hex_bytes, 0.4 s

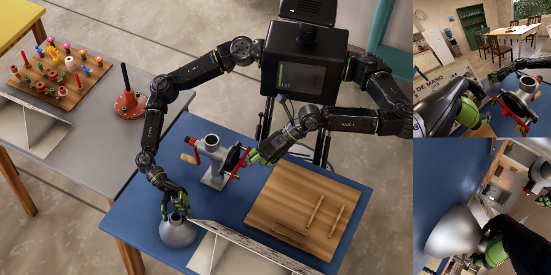R -157 1583 870, 1 21 -98, 100 0 1, 32, tips 15 13 125, 15 77 125, 6 44 75, -10 40 66, -21 39 59. L 114 1401 988, -34 92 21, 73 12 67, 34, tips 15 -22 124, 24 -71 125, 6 -71 125, -10 -40 66, -21 -39 60. Base. Camera 2475, -3 80 60, 100 3 0

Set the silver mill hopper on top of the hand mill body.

800800800800800800BD27FE8418017FE82D801800800800800800800800800800800800800800800800A60800800800800800800800800800800800800800800800800800800
